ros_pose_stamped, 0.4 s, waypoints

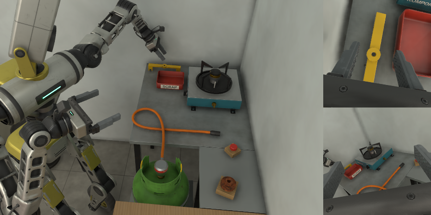R 327 30 430, 27 96 -7, 96 -28 -10, 110. L 42 771 108, 52 27 -81, 46 -89 0, 54. Base. Camera 819 -405 1017, -41 61 -68, 83 56 1
right_pose: {position: {x: 0.3267, y: 0.0296, z: 0.4305}, orientation: {x: -0.605, y: -0.410, z: -0.522, w: 0.439}}
right_gripper: {position: 0.1100}
left_pose: {position: {x: 0.0421, y: 0.7713, z: 0.1080}, orientation: {x: -0.924, y: -0.222, z: -0.301, w: 0.073}}
left_gripper: {position: 0.0538}
base: {forward: 0.0000, left: 0.0000, turn_left: 0.000}

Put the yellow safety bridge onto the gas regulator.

right_pose: {position: {x: 0.3269, y: 0.0301, z: 0.4304}, orientation: {x: -0.605, y: -0.410, z: -0.522, w: 0.439}}
left_pose: {position: {x: 0.0742, y: 0.7869, z: 0.0359}, orientation: {x: -0.924, y: -0.222, z: -0.301, w: 0.073}}
